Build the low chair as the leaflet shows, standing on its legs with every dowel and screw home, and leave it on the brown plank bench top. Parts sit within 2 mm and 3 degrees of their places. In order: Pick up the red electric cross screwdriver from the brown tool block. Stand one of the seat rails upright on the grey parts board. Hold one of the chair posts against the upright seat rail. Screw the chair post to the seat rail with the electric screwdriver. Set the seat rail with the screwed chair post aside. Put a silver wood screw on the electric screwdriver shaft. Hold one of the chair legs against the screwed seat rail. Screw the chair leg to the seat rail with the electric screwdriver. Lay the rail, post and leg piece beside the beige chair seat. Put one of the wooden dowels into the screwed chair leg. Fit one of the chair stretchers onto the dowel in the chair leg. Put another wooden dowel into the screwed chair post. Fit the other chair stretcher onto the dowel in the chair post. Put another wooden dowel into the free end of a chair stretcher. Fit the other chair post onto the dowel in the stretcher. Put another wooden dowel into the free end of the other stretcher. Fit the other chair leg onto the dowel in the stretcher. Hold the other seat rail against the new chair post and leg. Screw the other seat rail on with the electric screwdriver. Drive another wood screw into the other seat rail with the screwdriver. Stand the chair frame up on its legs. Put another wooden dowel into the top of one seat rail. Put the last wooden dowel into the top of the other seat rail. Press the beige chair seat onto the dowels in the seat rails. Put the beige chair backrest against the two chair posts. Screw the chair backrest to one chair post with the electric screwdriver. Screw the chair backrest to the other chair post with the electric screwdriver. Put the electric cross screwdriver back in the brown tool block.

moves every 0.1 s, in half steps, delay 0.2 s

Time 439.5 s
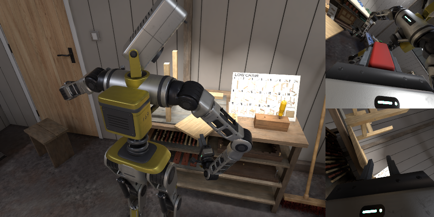C532 R545690486499460592508409460038e576649418 L441635530560519422446437444042e368627515

R497460552485568524500 L464500579541494557500e509430543
R494486549474568520500e431556511 L464502576551492554500e502426530
R491512546461564517500e408564502 L465502572556490551500e498438519
R490530538456552513500e401558502 L467502566559488548500e494450508
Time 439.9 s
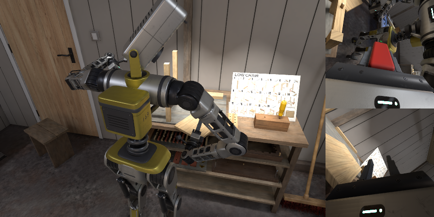C532 R545677497552468580503408461038e566658420 L433636547543560433476436427042e371614525

R489538527454540506500e411544508 L469500563560488546500e493464502
R492528516462528500500e437526511 L470500558560490544500
R495506509477514499500e466512503 L474500551558490540500
R497494503490504500500e487504497 L482504535548492529500
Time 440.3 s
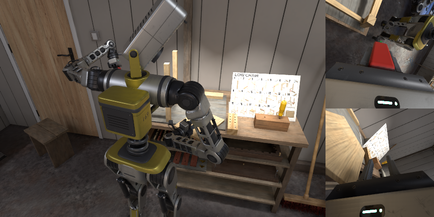C532 R543683505580496560501400493038e547667422 L425636561518594471502470405042e370605526

L490510512531496515500
L504508480513500506500
L519496445
R500498500500500500500 L525488435
